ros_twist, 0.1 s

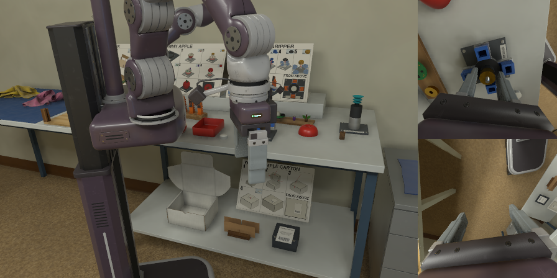R 238 -500 280, 0 0 -100, 0 100 0, 94. L 493 270 83, 0 0 -100, -81 -58 0, 43. Base. Camera 102 -1018 557, 11 91 -39, 99 -14 -5

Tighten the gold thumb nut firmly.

right_twist: {linear: {x: 0.000, y: 0.000, z: 0.000}, angular: {x: 0.00, y: 0.00, z: 0.00}}
right_gripper: {position: 0.094}
left_twist: {linear: {x: -0.001, y: 0.000, z: 0.000}, angular: {x: 0.02, y: -0.08, z: 0.09}}
left_gripper: {position: 0.043}
cmd_vel: {linear: {x: 0.000, y: 0.000}, angular: {z: 0.00}}
